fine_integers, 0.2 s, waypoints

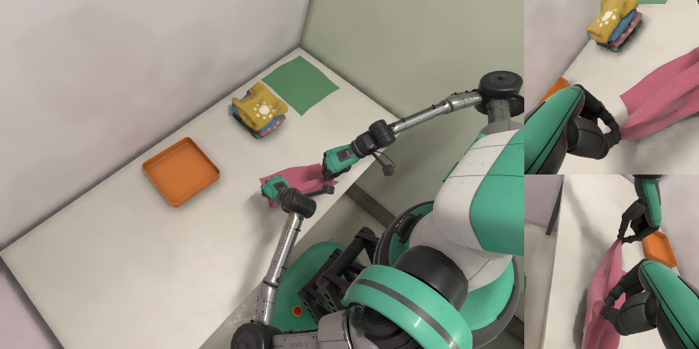R 329 -121 121, 1 0 -100, 47 88 1, 0, tips 15 40 123, 17 54 124, 6 45 63, -10 43 56, -22 42 51. L 403 51 105, -1 0 -100, -92 38 1, 0, tips 15 -42 123, 17 -54 124, 7 -45 63, -10 -43 56, -22 -42 51. Base. Camera 231 420 992, 26 -39 -88, -71 -69 10
32941,-12091,12121,7651,30366,48,0,1511,4045,12257,1675,5363,12369,610,4466,6260,-980,4277,5623,-2222,4152,5072,40294,5079,10490,17395,-26052,-95,0,1452,-4182,12276,1667,-5428,12411,660,-4506,6262,-1014,-4300,5593,-2206,-4179,5136,0,0,0

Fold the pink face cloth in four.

31855,-11392,11290,7637,30371,67,0,1827,6562,11040,2148,2935,11071,600,4405,6334,-987,4289,5615,-2198,4154,5060,39605,5377,9758,17375,-26054,-112,0,1852,-6683,11054,2149,-2917,11077,657,-4514,6263,-1025,-4322,5556,-2165,-4155,5228,10,-1,1
